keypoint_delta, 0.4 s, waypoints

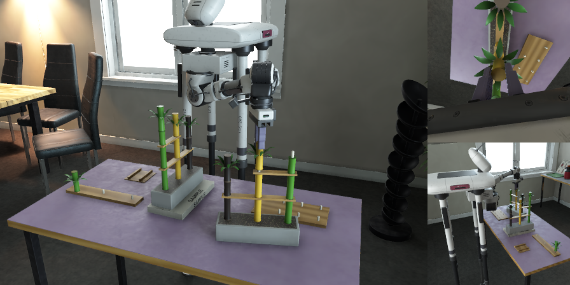R 142 416 1103, 0 100 -1, -16 1 99, 23. Base. Camera 761, 0 35 94, 100 1 0

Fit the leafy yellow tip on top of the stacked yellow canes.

R502524496496500526503499482 B500500500
